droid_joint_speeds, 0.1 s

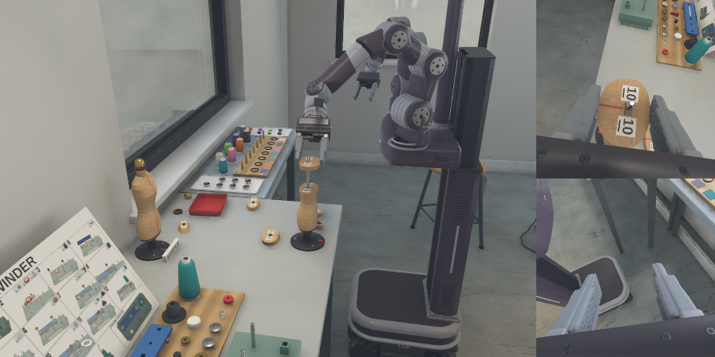R joints 70 -3 65 70 -154 -91 -153, 233 -375 224, 21 73 -65, 96 -28 -2, 60. L joints 30 -16 61 83 111 -46 109, 343 524 273, 0 77 -64, 100 1 0, 57. Torso joints 698. Base. Camera 172 1729 756, 22 -89 -41, -97 -22 -3

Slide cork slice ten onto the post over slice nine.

[0.01, 0.00, 0.00, 0.00, 0.00, 0.00, -0.01, 0.36, -0.02, 0.15, 0.42, -0.13, -0.43, 0.12, 0.61, 0.50, 0.000, 0.000, 0.000, 0.00]
